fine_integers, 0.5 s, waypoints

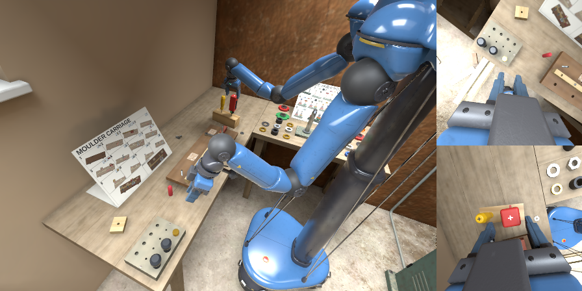R 604 -393 238, -3 -34 -94, -100 10 0, 66. L 443 444 262, 34 15 -93, 41 -91 1, 23. Base. Camera 233 811 814, 27 -73 -63, -91 -40 8
60382,-39321,23837,19234,-21220,3403,6609,44316,44351,26214,-29488,-6333,-5689,2345,0,0,0

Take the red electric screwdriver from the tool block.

59956,-40106,21464,19335,-21145,3409,6609,44308,44409,26228,-29417,-6381,-5669,2345,-13,-3,0
